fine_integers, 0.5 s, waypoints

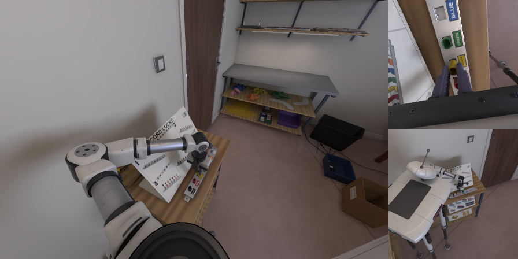R 605 -136 52, -1 0 -100, -68 -73 0, 14. Base. Camera 251 -21 675, 72 -19 -66, -25 -97 0
60522,-13573,5183,-29251,11454,91,1441,0,0,0

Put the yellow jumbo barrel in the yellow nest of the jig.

60469,-13495,3928,-29254,11447,91,0,-6,-25,0
